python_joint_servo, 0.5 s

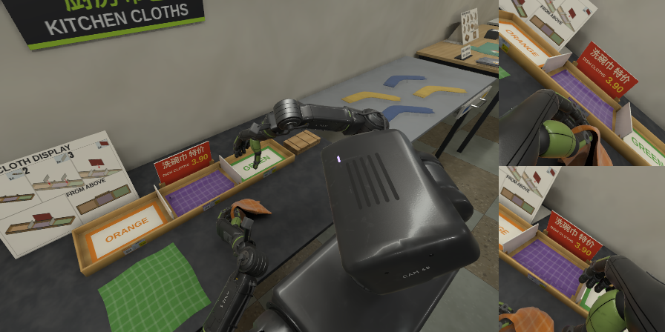R joints 99 45 -74 113 -106 82 -113, 485 -108 254, 0 18 -98, 99 11 2, 65, tips 15 7 125, 21 87 125, 4 87 126, -13 87 122, -27 89 109. L joints 19 20 -58 130 -28 -74 133, 436 -18 100, 59 -75 -32, -77 -64 7, 0, tips 18 -46 124, 21 -61 125, 4 -50 127, -12 -49 122, -27 -52 109. Torso joints 351. Base. Camera -4 252 764, 59 -45 -66, -62 -79 -2
right.servo_j([1.720, 0.777, -1.296, 1.979, -1.848, 1.429, -1.980])
right.gripper.move(0.065)
right.move_thumb(0.015, 0.007, 0.125)
right.move_index(0.021, 0.087, 0.125)
right.move_middle(0.004, 0.087, 0.126)
right.move_ring(-0.013, 0.087, 0.122)
right.move_little(-0.027, 0.089, 0.109)
left.servo_j([0.332, 0.349, -1.007, 2.277, -0.486, -1.299, 2.320])
left.gripper.move(0.000)
left.move_thumb(0.018, -0.046, 0.124)
left.move_index(0.021, -0.061, 0.125)
left.move_middle(0.004, -0.050, 0.127)
left.move_ring(-0.012, -0.049, 0.122)
left.move_little(-0.027, -0.052, 0.109)
torso.move(0.351)
base.move(0.000, 0.000, 0.000)

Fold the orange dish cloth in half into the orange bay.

right.servo_j([1.642, 0.925, -1.245, 2.069, -1.837, 1.311, -1.886])
right.move_thumb(0.015, 0.007, 0.124)
left.servo_j([0.436, 0.747, -0.943, 2.369, -0.122, -0.910, 2.242])
left.move_thumb(0.016, -0.057, 0.119)
left.move_index(0.020, -0.056, 0.123)
left.move_middle(0.005, -0.044, 0.124)
